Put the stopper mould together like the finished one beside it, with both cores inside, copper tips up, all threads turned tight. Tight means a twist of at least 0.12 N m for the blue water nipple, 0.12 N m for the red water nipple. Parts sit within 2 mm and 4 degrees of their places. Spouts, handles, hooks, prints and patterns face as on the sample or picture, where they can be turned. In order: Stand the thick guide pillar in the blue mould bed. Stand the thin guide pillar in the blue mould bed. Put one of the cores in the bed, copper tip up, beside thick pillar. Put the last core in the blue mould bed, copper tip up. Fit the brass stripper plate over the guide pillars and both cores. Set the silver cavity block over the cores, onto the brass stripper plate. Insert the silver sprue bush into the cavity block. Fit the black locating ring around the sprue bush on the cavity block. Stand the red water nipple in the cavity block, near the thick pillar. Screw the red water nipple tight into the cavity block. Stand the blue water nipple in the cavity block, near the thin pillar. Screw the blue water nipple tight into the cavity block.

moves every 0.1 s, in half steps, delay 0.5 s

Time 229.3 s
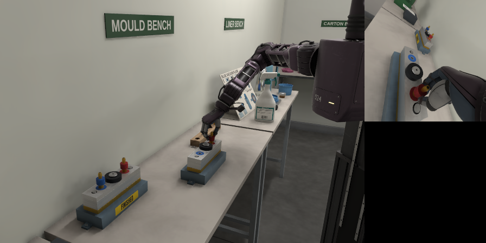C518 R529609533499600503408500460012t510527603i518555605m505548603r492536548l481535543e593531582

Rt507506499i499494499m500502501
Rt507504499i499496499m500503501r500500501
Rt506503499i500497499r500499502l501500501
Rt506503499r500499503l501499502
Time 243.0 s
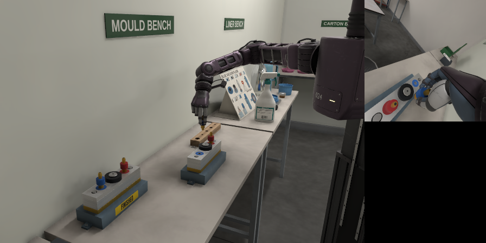C518 R520589522500600500486500401018t513523604i520552605m505555605r491536547l482535542e575529575

R499552487
R502532495
R503512498498500501500
R502502499
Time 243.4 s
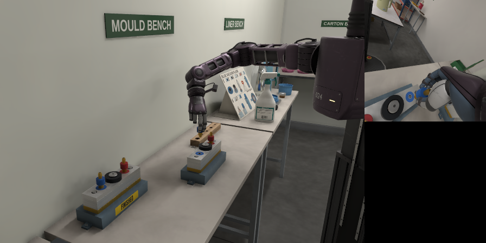C518 R518593510501600500510500401018t513523604i520552605m505555605r491536547l482535542e564531569

R502498499500500500500
hold
hold
hold
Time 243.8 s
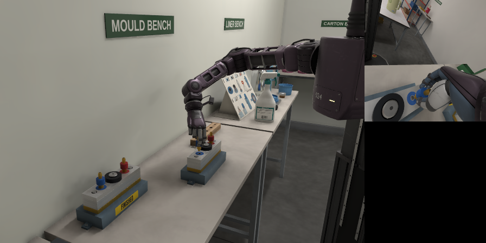C518 R517604506500600500517500402018t512523604i520552605m505555605r491536547l482535542e560536564

hold
hold
R501498502
hold
R503500501
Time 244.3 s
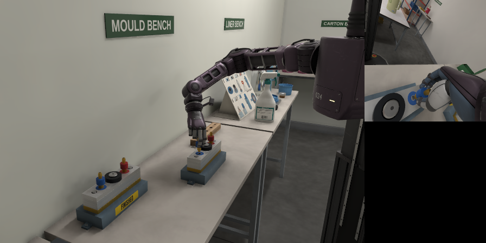C518 R517604506500600500518500402018t512523604i520552605m505555605r491536547l482535542e560536564

hold
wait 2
R504504500499500503500
R509512500497500506500
R507516501
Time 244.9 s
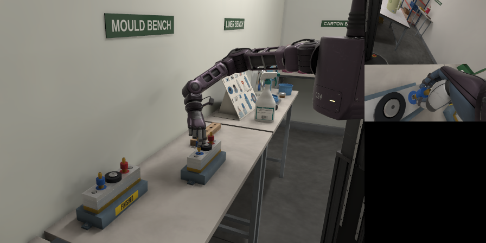C518 R517604507500600500517500402018t512523604i520552605m505555605r491536547l482535542e560536565

R504514500
R501508497501500502500
Rt502512497i498495499m500491497
hold
hold
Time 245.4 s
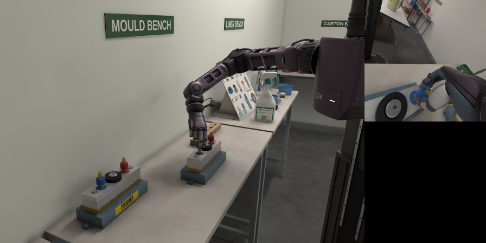C518 R518606507498600498517499402018t512523604i520552605m505555605r491536547l482535542e561536565

hold
R502502499500514500500
R502502499500534500500
R502504499502556499500
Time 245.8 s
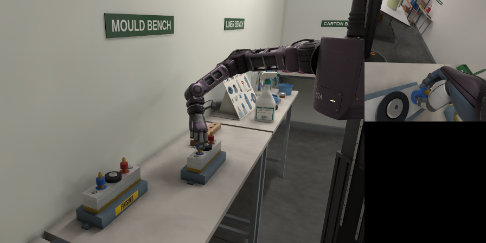C518 R518607507497600499517499402018t512523604i519552605m505555605r491536547l482535542e561537565

R502504499502570499500e527480524
R502504499500574500500
R502504499500572500500
R502504499500570500500
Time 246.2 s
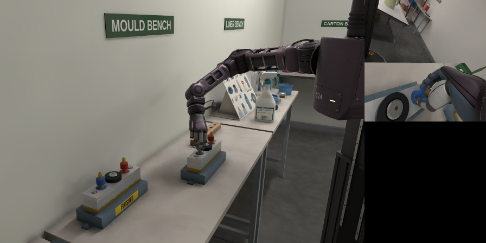C518 R518607507497600499508499400018t512523604i519552605m505555605r491536547l482535542e563537567

R502504499500568500500
R503504498500570500500
R502504499500574500500
R502504499500584500500
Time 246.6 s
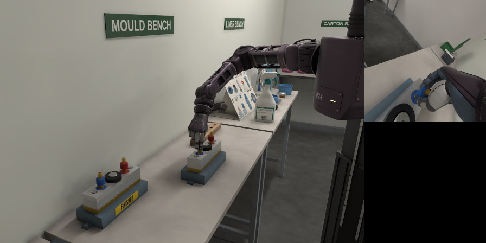C518 R518607507497600501467500406018t512523604i519553605m505555605r491536547l482535542e566534570

R499502498500596500500
R499502498501604502500
R500502500501598502500
R500502500501578502500
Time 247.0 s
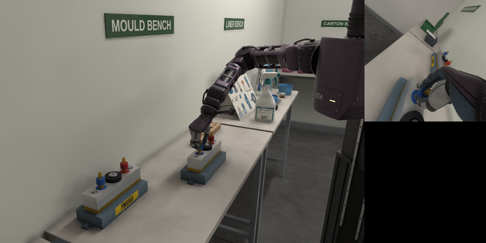C518 R518607506498600502428500430018t512524604i519553605m505556605r491536547l482535542e569534572

R502502499500558500500e465512467
R502504496500546500500e446464462
R502504496500542500500e429424448
R503502498501546497500e422400431
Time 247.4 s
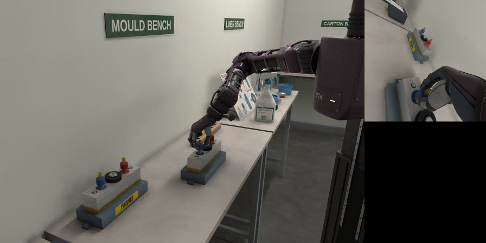C518 R517607506499600503400499494018t512524604i519553605m505556605r491536547l482535542e564542567

R503502501501566497500
R501500502502586499500
R501500502503584501500e441430388
R503500501503568501500e463454415
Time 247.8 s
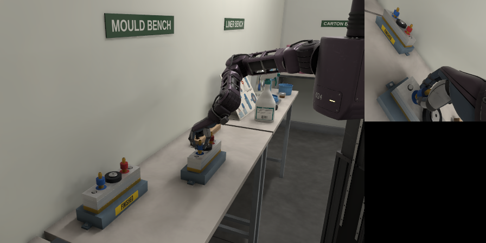C518 R517607506500600502403499525017t512524604i519552605m505556605r491536547l482535542e558542562

R504500502502540499500
hold
R504500500
hold
